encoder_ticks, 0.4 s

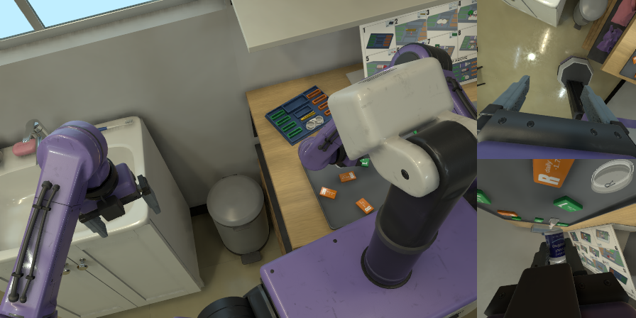R joints 108 12 32 102 -49 -120 15, 430 -292 885, -2 -89 -46, 96 11 -26, 31. L joints 159 80 60 120 9 -158 -67, 339 341 1205, 0 0 -100, 0 -100 0, 94. Torso joints 768. Base. Camera -71 197 1827, 56 -12 -82, -39 -91 -14
3280,2182,2415,3212,1489,686,2219,31,3853,2955,2731,3411,2153,248,1288,94,768,0,0,2048

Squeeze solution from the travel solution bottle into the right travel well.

3243,2341,2473,3282,1055,716,1780,1,3851,2955,2732,3412,2150,249,1288,94,769,0,0,2048
